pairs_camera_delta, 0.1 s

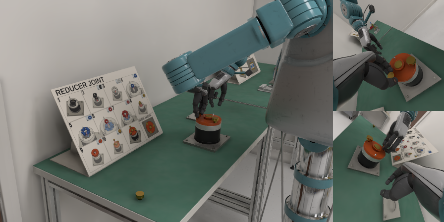R 215 -32 1460, -3 93 35, -88 15 -45, 10, tips 16 29 124, 15 65 126, 7 43 74. L 123 7 1308, -4 94 35, -52 28 -81, 22, tips 21 -29 124, 23 -64 124, 7 -68 125. Base. Camera 589, 3 -93 -36

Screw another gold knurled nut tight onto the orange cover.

R: position x=+0 y=+0 z=+0 grip=+1 thumb thumb_x=+0 thumb_y=-1 thumb_z=+0 index index_x=+0 index_y=+1 index_z=-1 middle middle_x=+0 middle_y=+0 middle_z=+0 | L: position x=+0 y=+0 z=+0 rotation rx=+1.3 ry=-23.3 rz=-9.0 grip=-1 thumb thumb_x=-1 thumb_y=-1 thumb_z=-1 index index_x=+0 index_y=+1 index_z=+0 middle middle_x=+0 middle_y=+1 middle_z=+0 | base forward=+0 left=+0 turn_left=+0.0
